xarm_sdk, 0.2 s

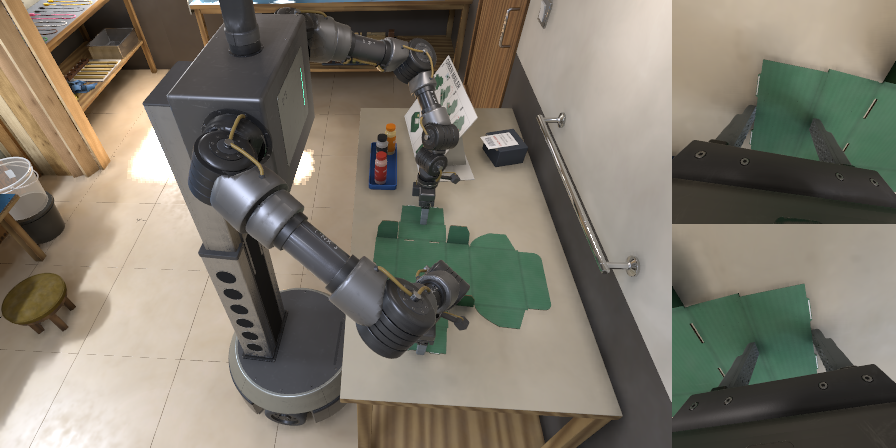R 457 -220 795, 0 7 -100, 0 -100 -7, 75. L 456 231 796, 0 -7 -100, 0 -100 7, 76. Base. Camera 368 -776 1821, -14 66 -74, 99 15 -5
right.set_servo_cartesian([457.5, -219.8, 795.1, -176.3, 0.0, 0.1])
right.set_gripper_position(582)
left.set_servo_cartesian([456.3, 231.1, 795.5, 175.9, 0.2, 0.2])
left.set_gripper_position(588)
base.move(0.0, 0.0, 0.0)

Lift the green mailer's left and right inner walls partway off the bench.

right.set_servo_cartesian([457.9, -217.7, 805.9, -175.2, -0.2, 0.1])
right.set_gripper_position(572)
left.set_servo_cartesian([457.5, 229.4, 806.3, 175.0, 0.0, 0.2])
left.set_gripper_position(576)
